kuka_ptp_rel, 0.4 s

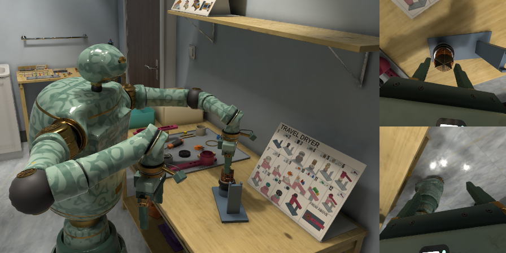R joints 116 69 -92 126 142 -120 97, 397 -301 217, 0 0 -100, 0 -100 0, 110. L joints 96 33 -84 88 124 -114 93, 550 164 135, 0 0 -100, 1 -100 0, 58. Torso joints 272. Base. Camera 664 -1049 792, -20 90 -38, 97 23 3

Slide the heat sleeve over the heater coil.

R: PTP_REL {A1 -0.04, A2 0.08, A3 0.02, A4 -0.03, A5 -0.03, A6 0.01, A7 -0.11}
L: PTP_REL {A1 -0.28, A2 13.45, A3 0.96, A4 10.10, A5 1.01, A6 -0.10, A7 -3.34}
L: GRIP(71.7)
